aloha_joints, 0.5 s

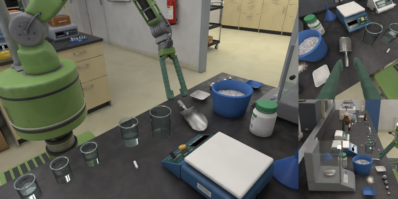R joints 27 47 104 -56 40 -50, 505 -415 71, -19 -51 -84, -94 34 0, 46. Torso joints 114. Camera -141 -1017 547, 54 68 -49, 76 -65 -7
[0.473, 0.821, 1.807, -0.986, 0.701, -0.865, 0.33, 0.114]

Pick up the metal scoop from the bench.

[0.463, 0.909, 1.749, -1.081, 0.749, -0.746, 0.23, 0.114]
